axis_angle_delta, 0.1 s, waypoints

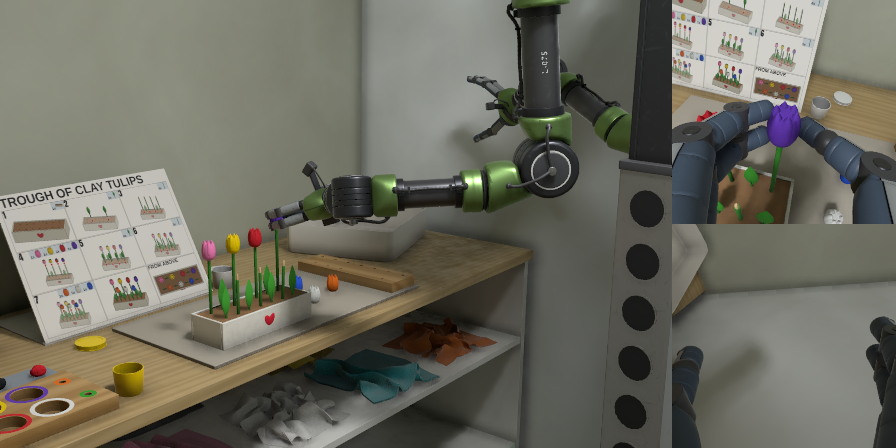R 572 -253 372, 99 -7 -12, 12 0 99, 126, tips 0 -75 146, 12 74 147, -12 74 147. L 497 432 212, 89 29 -35, 32 -95 4, 17, tips 0 18 144, 12 -16 147, -12 -17 147. Base. Camera -872 1472 611, 73 -64 -23, -66 -75 0

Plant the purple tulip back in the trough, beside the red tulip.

right rotation: 0.99 -0.16 0.03 0.1; thumb: 0.0 0.0 0.0; index: 0.0 0.0 0.0; middle: 0.0 0.0 0.0
left position: 0.0 0.0 -0.5; gripper: 0.3; thumb: 0.0 -2.8 -1.4; index: 0.0 2.8 -1.4; middle: 0.0 2.9 -1.5
base: 0.0 0.0 0.0
